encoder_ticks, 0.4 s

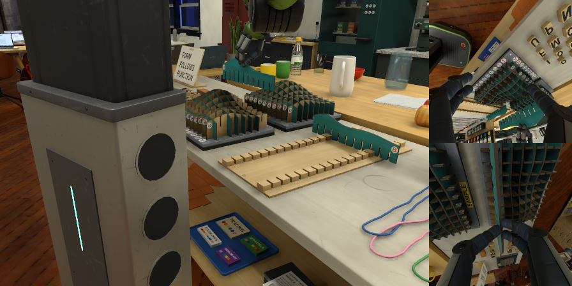R joints -41 34 71 -18 -75 -114, 575 225 223, -6 36 -93, -95 28 17, 0, tips 0 -7 144, 12 8 146, -12 8 147. L joints 68 -5 118 51 -88 147, 338 486 209, 30 -31 -90, 93 31 20, 94, tips 0 56 146, 12 -55 147, -12 -55 146. Torso joints 816. Base. Camera -376 -434 381, 72 60 -36, 64 -77 -1
1581,2437,2859,1847,1192,748,0,0,-7,144,12,8,146,-12,8,147,2826,1986,3391,2633,1048,3717,94,0,56,146,12,-55,147,-12,-55,146,816,0,0,2048

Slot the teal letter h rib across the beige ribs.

1561,2464,2746,1827,1271,799,0,0,18,130,12,-12,136,-12,-14,135,2826,1986,3392,2633,1048,3717,95,0,56,146,12,-55,147,-12,-56,146,816,0,0,2048
